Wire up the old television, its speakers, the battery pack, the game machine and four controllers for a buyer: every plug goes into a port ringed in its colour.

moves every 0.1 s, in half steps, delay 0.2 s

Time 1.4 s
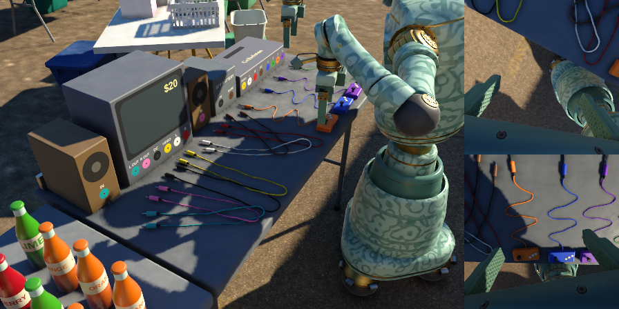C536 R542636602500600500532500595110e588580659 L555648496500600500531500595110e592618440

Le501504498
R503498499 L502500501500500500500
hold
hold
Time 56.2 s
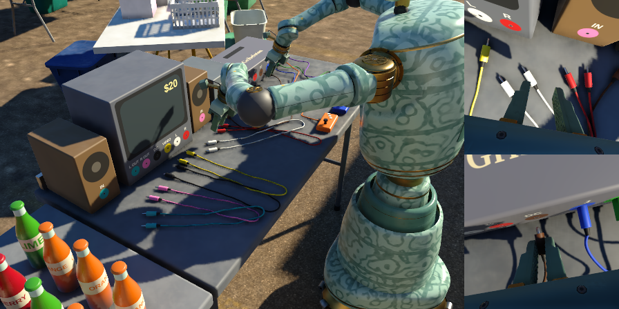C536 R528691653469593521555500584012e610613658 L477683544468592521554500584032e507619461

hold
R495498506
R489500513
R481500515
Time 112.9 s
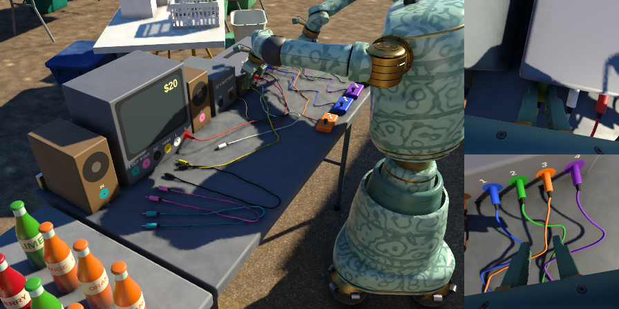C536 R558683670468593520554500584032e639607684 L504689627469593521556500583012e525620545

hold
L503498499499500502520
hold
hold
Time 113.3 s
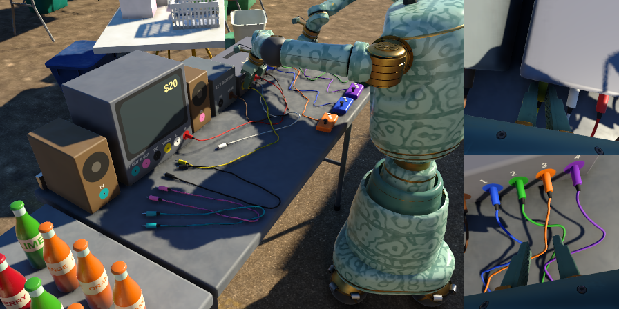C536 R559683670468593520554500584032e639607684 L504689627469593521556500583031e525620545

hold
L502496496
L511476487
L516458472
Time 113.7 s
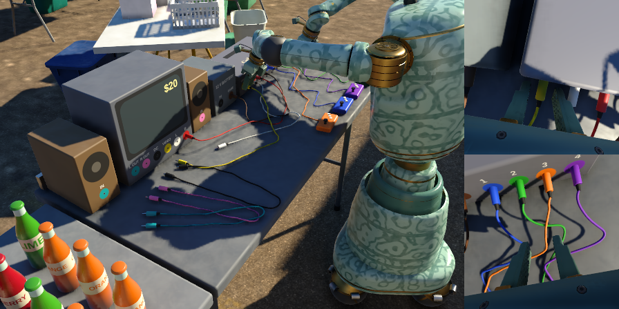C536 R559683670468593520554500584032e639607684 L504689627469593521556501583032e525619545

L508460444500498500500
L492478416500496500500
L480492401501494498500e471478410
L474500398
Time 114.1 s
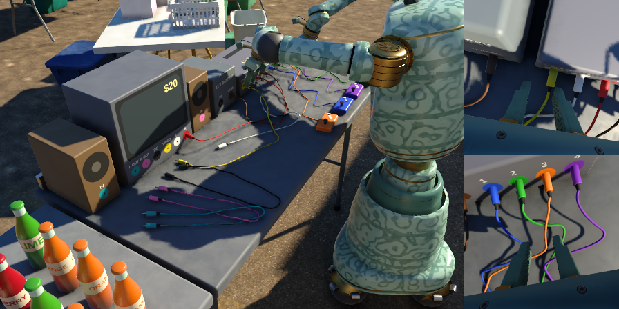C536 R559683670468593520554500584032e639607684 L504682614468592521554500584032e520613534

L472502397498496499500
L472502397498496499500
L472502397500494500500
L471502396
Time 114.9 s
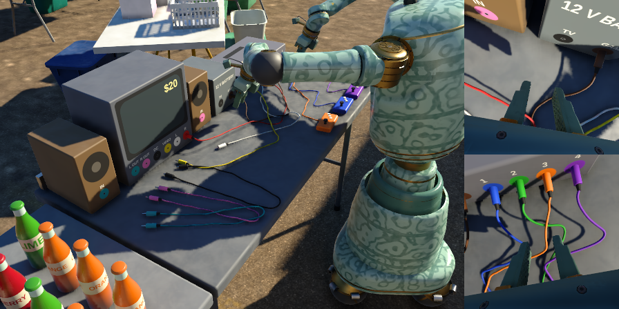C536 R559683670468593520554500584032e639607684 L493683575468593519550500587032e517612494

L493500470
hold
hold
hold
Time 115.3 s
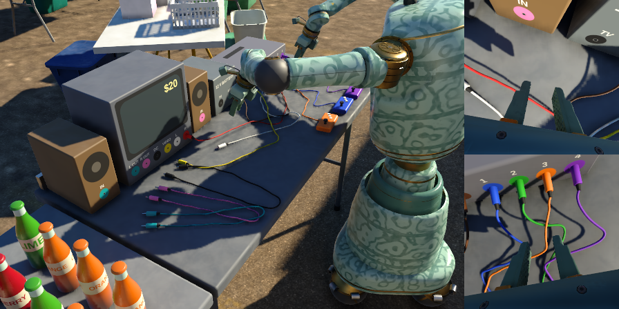C536 R559683670468593520554500584032e639607684 L491684567467593518548500588032e518612487

B500503500
B500510500
B500521500
B500533501
B500543501
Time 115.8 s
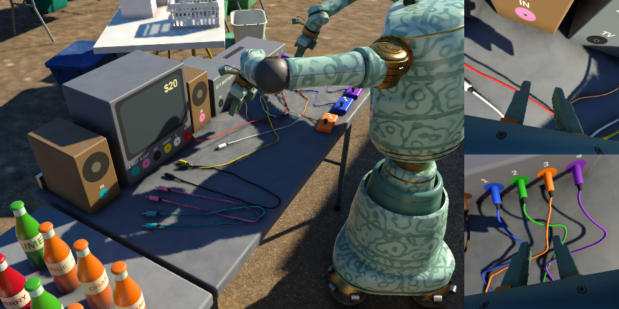C536 R557683668468593520554500584032e637607681 L490683566467593518548501588032e516612484

B499551501
B499556501
B499560501
B500562501
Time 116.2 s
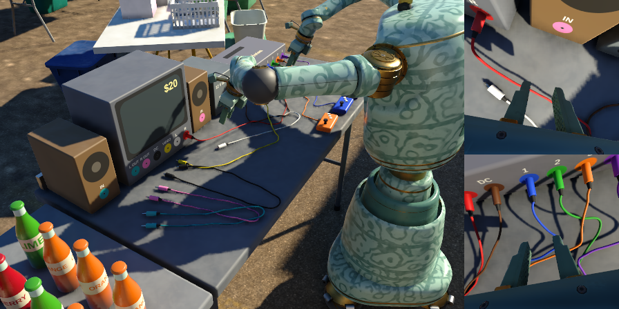C536 R545683650468593520554500584032e626607664 L478684547467593518548500588032e506612467

B500562501
B500558501
B499553501
L502498501 B499545501
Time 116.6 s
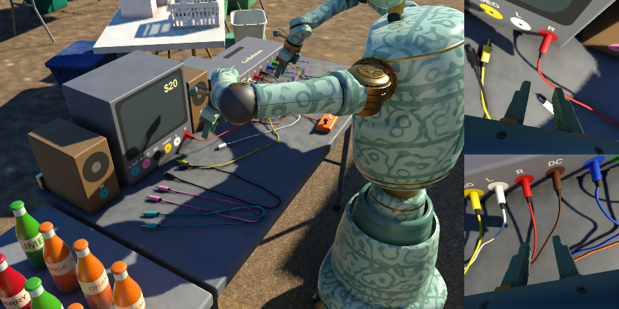C536 R533683630468593520554500584032e612607642 L466684527467593518547500588032e492612445

B500536500
B500526500
B500514500
hold
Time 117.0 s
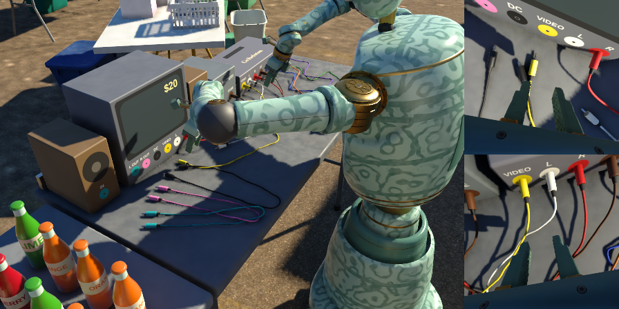C536 R523683614468593520554500584032e603607629 L456684511467593518547500588032e484612432

hold
hold
hold
hold
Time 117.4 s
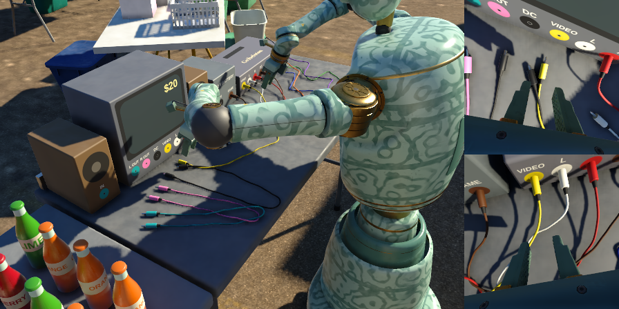C536 R522683614468593520554500584032e603607628 L456684510467593517547500588032e483612431

hold
hold
L476514513500500500492
L452532525500500500486
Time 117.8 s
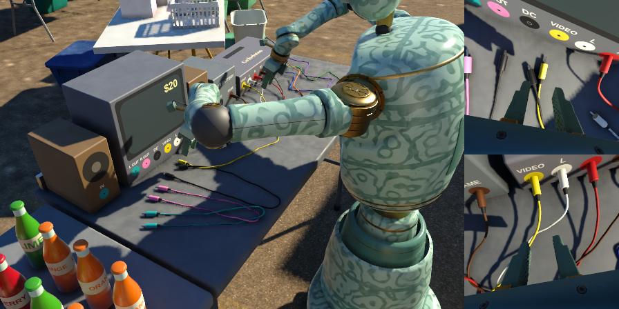C536 R522683614468593520554500584032e603607628 L455684510467593517547500588032e483612431

L445544531
L451548527
L466548519502500501500
L482544509
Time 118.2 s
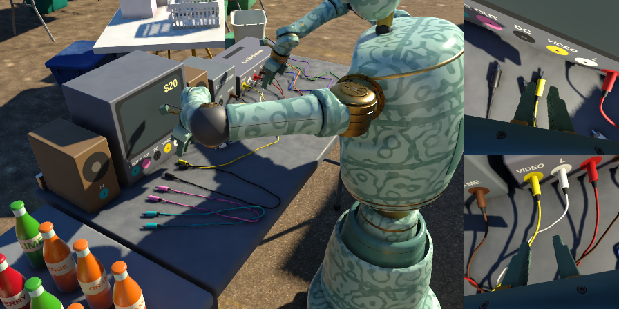C536 R522683614468593520554500584032e603607628 L447690515467593517547501588018e481617439

L494526504
L499508502
hold
L501498498500500500482
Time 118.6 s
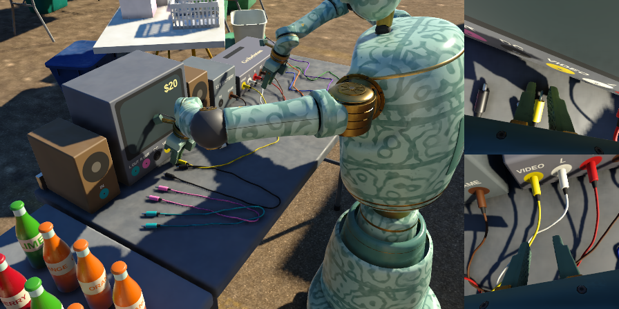C536 R522683614468593520554500584032e603607628 L443698517467593518547500588018e481621442

hold
hold
hold
L503498504500502500500
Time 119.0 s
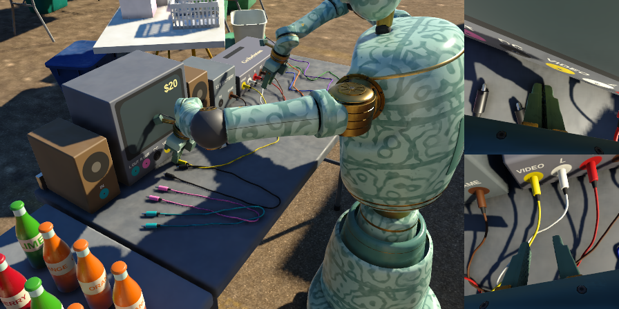C536 R522683614468593520554500584032e603607628 L443698517467593518547500588002e481621442

L512496517500510500500
L523494531500520500500
L527496536502524501500
L524498532502522501513
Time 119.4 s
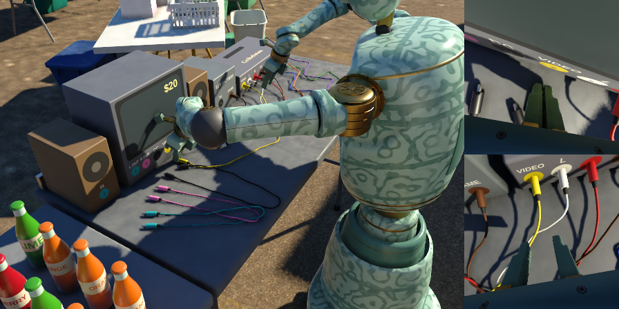C536 R522683614468593520554500584032e603607628 L445697521469593520554500584002e481621443

L516500521500514500500
L507498508500506500500
hold
L502496496500498500503
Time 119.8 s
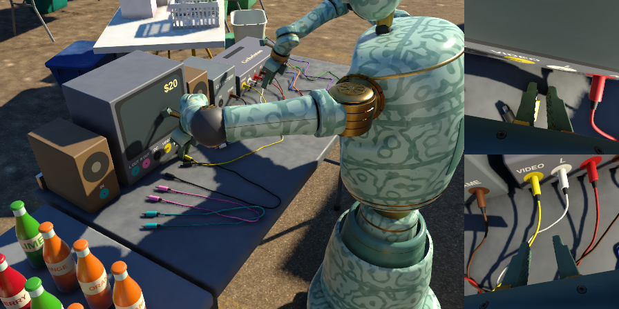C536 R522683614468593520554500584032e603607628 L449697525471593523562500578015e481621445

L503482495500486500500
L507466490500472500504e499470502
L513460482500464500500
L517464475498462499503
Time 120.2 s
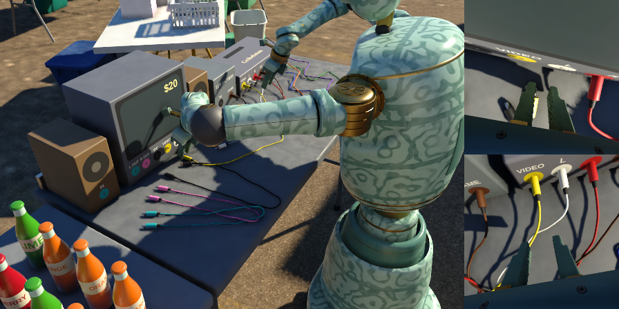C536 R522683614468593520554500584032e603607628 L449694524468593521555500584022e481619445

L517472466498462499500
L519476460498462499504
L523480458498462499500
L523480458498464499503
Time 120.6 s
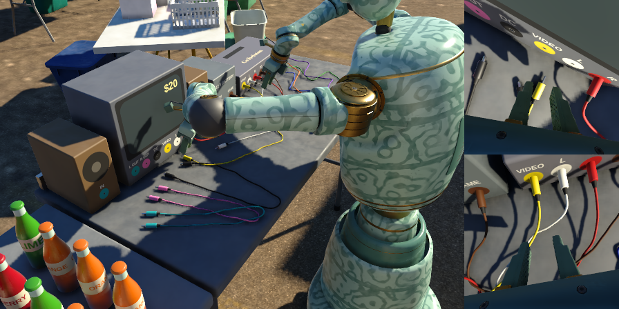C536 R522683614468593520554500584032e603607628 L453687516463593510527500596029e481613442

L520482459498466499500
L520484463501468498500
L511490477500480500500
L504496491
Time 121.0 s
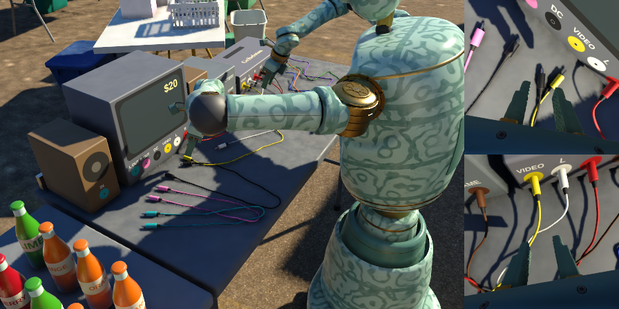C536 R522683614468593520554500584032e603607628 L457684509462593502505500600032e482609439

hold
hold
L483516507500498500492
L464534514501494498487
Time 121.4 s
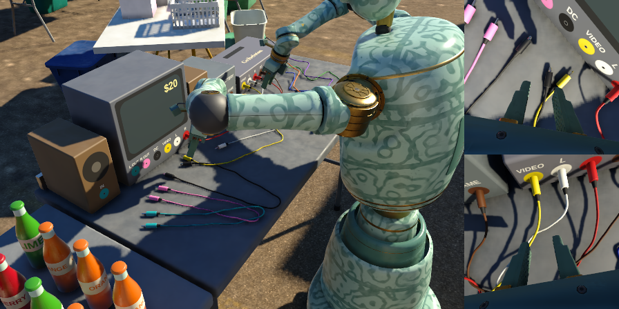C536 R522683614468593520554500584032e603607628 L457684508462593501502500600032e482609438

L459548516501494498500
L466548515500496500500
L480546508
L491540505
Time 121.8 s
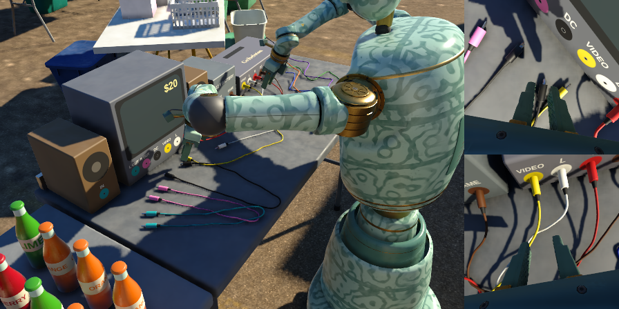C536 R522683614468593520554500584032e603607628 L449693512463593499499500600019e481614444

L496524500
L500508500
hold
L501498498500498500481
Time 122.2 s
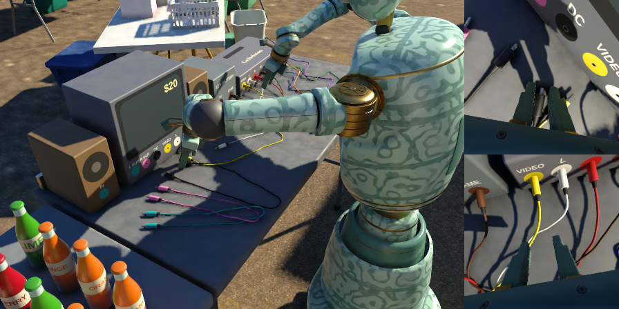C536 R522683614468593520554500584032e603607628 L448698512463593499499500600019e481618446

hold
hold
hold
L500498500500502500500
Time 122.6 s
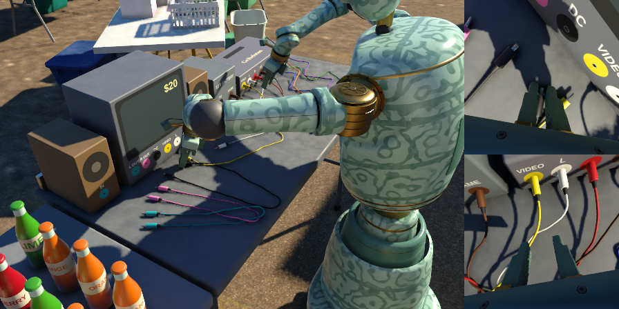C536 R522683614468593520554500584032e603607628 L448698512463593499498500600012e481618446

L489496495500512500500
L479494488502522501500
L474494485502528501500
L474498485501528503500e503500475
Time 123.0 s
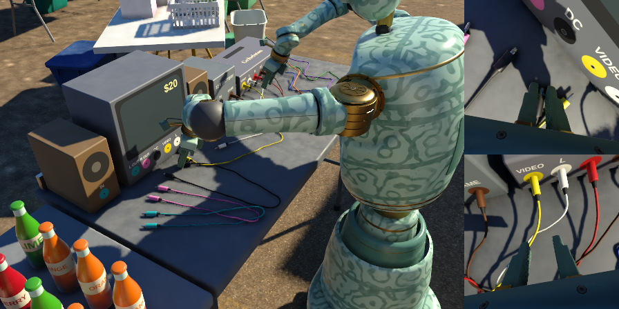C536 R522683614468593520554500584032e603607628 L445697510463593503508500600012e481618443

L474500485499526502500
L477500489500524500510
L485500490502514501508
L495498496502506501500
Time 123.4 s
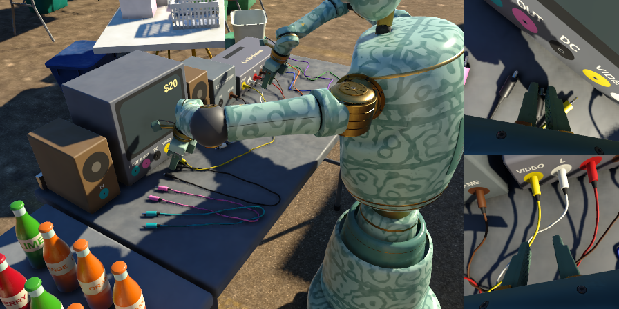C536 R522683614468593520554500584032e603607628 L440697508464593509526500597021e482618439

hold
L502494501500500500504
L507480499
L517460497500500500506
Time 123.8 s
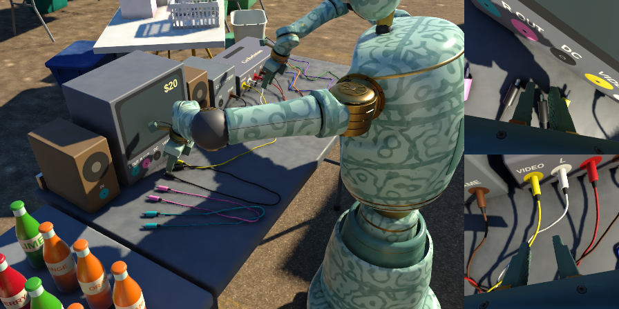C536 R522683614468593520554500584032e603607628 L440697508464593510527500596024e482619437

L534446490
L548442488
L546454487
L536468491
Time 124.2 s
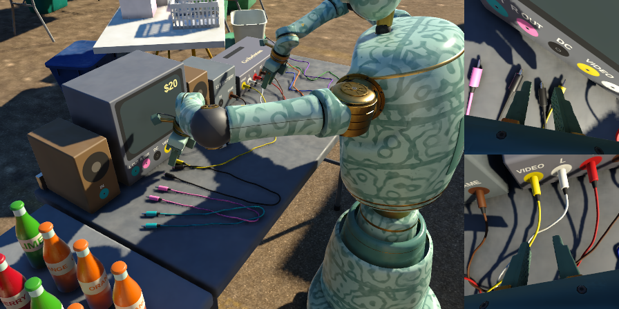C536 R522683614468593520554500584032e603607628 L447686506464593511527500596030e483614432

L519484494
L505494498498500499503
hold
L502500501
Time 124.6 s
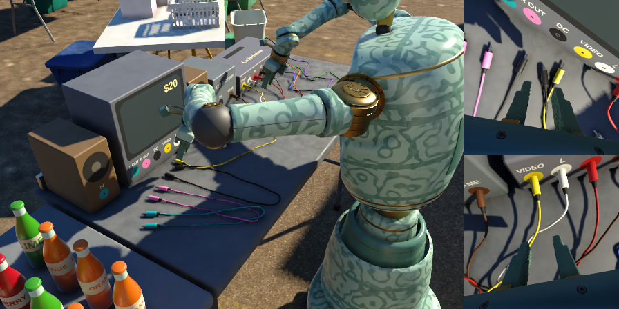C536 R522683614468593520554500584032e603607628 L451683505464593510527500596033e484612430

hold
hold
hold
L488504505501486503493
L476510508502472505487
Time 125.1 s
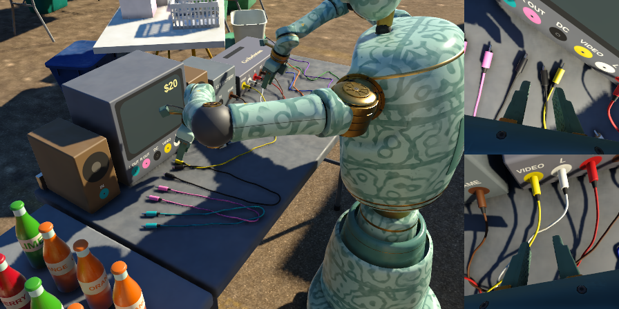C536 R522683614468593520554500584032e603607628 L451683505464593510527500596033e484612430

L471514510501466507500
L473516509501466507500
L480528508500478504500e493508532
L487540505501490503500e495514524
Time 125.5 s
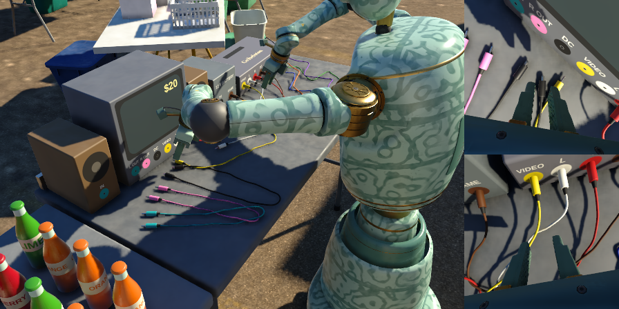C536 R522683614468593520554500584032e603607628 L445686507459591502506500600020e482612437

L493544501
L497540501
L503528499
L509516500500500500500
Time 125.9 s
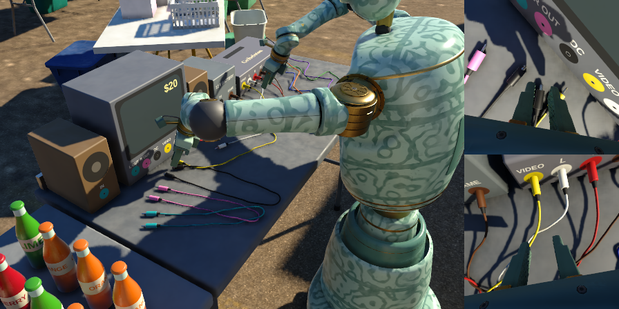C536 R522683613468593520554500584032e603607628 L443695508458591501501500600020e481616441

L519506498
L527502500
L519500498
hold
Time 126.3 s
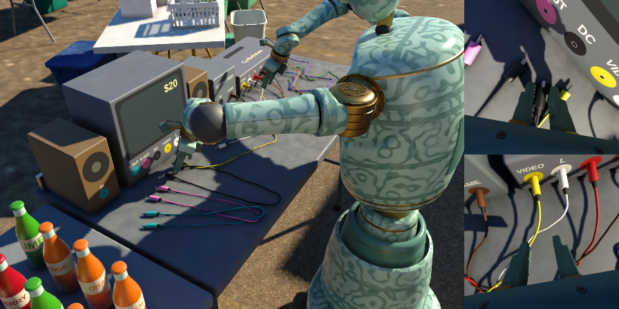C536 R522683614468593520554500584032e603607628 L447697508458591501501500600020e481617441

hold
L502498501500500500480
hold
hold
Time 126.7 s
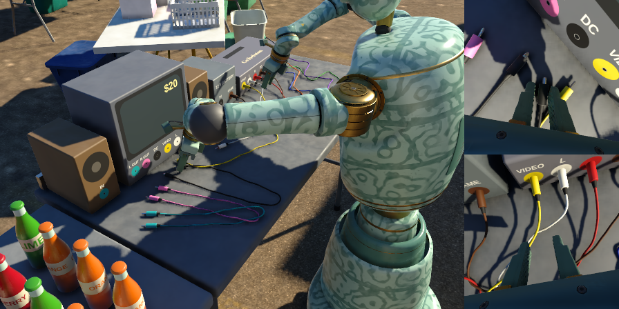C536 R522683614468593520554500584032e603607628 L447697508458591501501500600012e481617441

hold
L501494498
L501470498
L498444499500502500500
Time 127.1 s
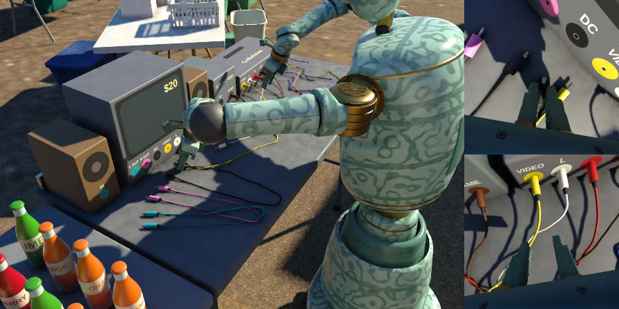C536 R522683614468593520554500584032e603607628 L447697508458591501501500600012e481617441

L495440497500508500500
L492454498502514501500
L488470497501524503500
L487482496500534504500
